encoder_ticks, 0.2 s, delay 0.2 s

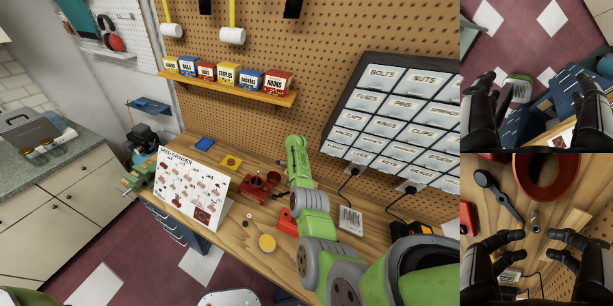R joints 17 30 34 29 26 -115 37, 600 -409 86, -7 -20 -98, 96 -29 -1, 29, tips 18 -23 131, 18 23 130, -18 23 131, -18 -23 130. L joints 78 7 87 19 117 151 -132, 180 668 257, 0 0 -100, 99 15 0, 126, tips 18 74 147, 18 -74 147, -18 -74 147, -18 74 147. Torso joints 828. Base. Head -6 44. Camera 115 -7 798, 71 -7 -70, -10 -99 0
2240,2390,2440,2382,2347,738,2471,29,18,-23,131,18,23,130,-18,23,131,-18,-23,130,2939,2132,3043,2267,3382,3769,543,126,18,74,147,18,-74,147,-18,-74,147,-18,74,147,828,0,0,2048,1983,2554

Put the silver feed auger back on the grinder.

2244,2388,2420,2387,2329,772,2449,30,18,-23,131,18,23,131,-18,23,131,-18,-23,131,2939,2132,3043,2267,3382,3769,543,126,18,74,147,18,-74,147,-18,-74,147,-18,74,147,828,0,0,2048,1982,2554
